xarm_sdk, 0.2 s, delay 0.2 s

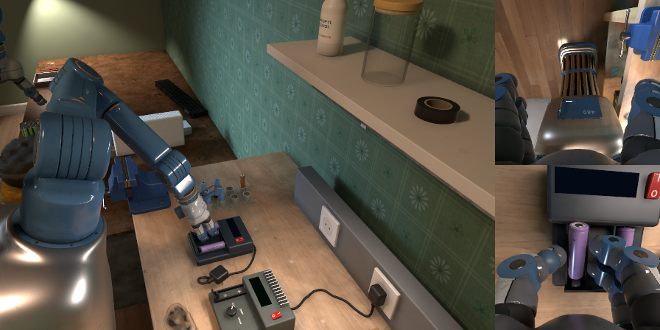R 178 -438 58, -4 -34 -94, -100 2 4, 22, tips 0 -23 116, 15 21 118, -15 22 118. L 448 -7 382, 0 0 -100, 0 -100 0, 115, tips 0 72 116, 15 -71 117, -15 -71 117. Camera -625 -254 787, 79 -30 -54, -35 -94 1
right.set_servo_cartesian([178.5, -438.0, 58.4, 177.6, -19.9, -90.1])
right.set_gripper_position(164)
right.move_thumb(0.0, -23.1, 116.1)
right.move_index(15.0, 21.1, 117.6)
right.move_middle(-15.2, 22.1, 118.0)
left.set_servo_cartesian([447.9, -7.0, 381.9, 180.0, 0.0, 0.0])
left.set_gripper_position(850)
left.move_thumb(0.0, 72.0, 115.6)
left.move_index(15.2, -70.7, 117.3)
left.move_middle(-15.2, -70.6, 117.3)

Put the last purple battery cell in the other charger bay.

right.set_servo_cartesian([179.3, -444.8, 69.3, 175.9, -18.7, -84.7])
right.set_gripper_position(161)
right.move_thumb(0.0, -22.5, 116.1)
right.move_index(15.0, 21.7, 117.7)
right.move_middle(-15.3, 21.1, 117.0)
left.set_servo_cartesian([447.7, -7.0, 382.0, 180.0, 0.0, 0.0])
